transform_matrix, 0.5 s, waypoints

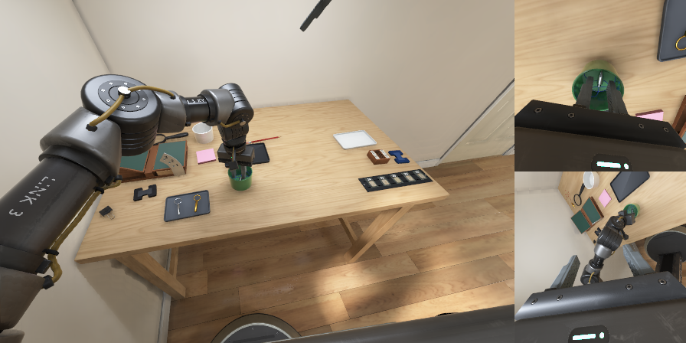R 588 -122 530, 18 56 -81, -28 -75 -59, 80. L 606 0 63, 2 -2 -100, 32 95 -1, 26. Base. Camera 130 -10 582, 68 -8 -73, -12 -99 0
right matrix: 0.941 -0.284 0.183 0.588 -0.337 -0.754 0.564 -0.122 -0.022 -0.592 -0.805 0.530; gripper: 0.080
left matrix: -0.946 0.323 0.016 0.606 0.323 0.946 -0.019 0.000 -0.021 -0.013 -1.000 0.063; gripper: 0.026
base: 0.000 0.000 0.000

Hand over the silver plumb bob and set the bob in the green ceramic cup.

right matrix: 0.941 -0.284 0.183 0.587 -0.337 -0.754 0.564 -0.122 -0.021 -0.592 -0.805 0.530
left matrix: -0.946 0.323 0.011 0.607 0.323 0.946 -0.020 0.000 -0.017 -0.015 -1.000 0.162; gripper: 0.066
